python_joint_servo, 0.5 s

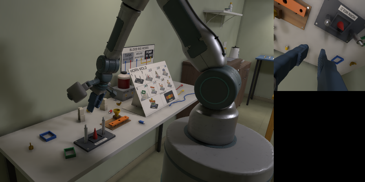R joints -20 32 123 21 2 -26, 546 189 132, 37 15 -92, -42 91 -2, 30. Torso joints 251. Base. Camera -284 595 542, 73 -60 -33, -62 -78 5
arm.servo_j([-0.350, 0.553, 2.138, 0.364, 0.037, -0.451])
arm.gripper.move(0.030)
torso.move(0.251)
base.move(0.000, 0.000, 0.000)

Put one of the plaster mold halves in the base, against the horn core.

arm.servo_j([-0.234, 0.616, 1.965, 0.654, 0.308, -1.134])
arm.gripper.move(0.039)
